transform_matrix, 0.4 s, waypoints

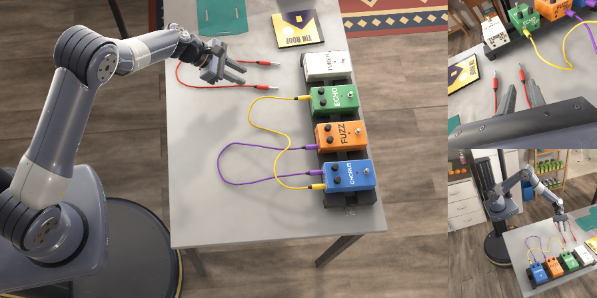R 596 355 64, 75 -23 -62, -30 -95 -1, 28. Base. Camera 447 -308 1162, 5 38 -92, 98 -18 -2
matrix: 0.590 -0.297 0.751 0.596 -0.190 -0.955 -0.229 0.355 0.785 -0.007 -0.620 0.064; gripper: 0.028
base: 0.000 0.000 0.000

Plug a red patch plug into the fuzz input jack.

matrix: 0.578 -0.285 0.765 0.643 -0.179 -0.958 -0.222 0.344 0.797 -0.008 -0.604 0.027
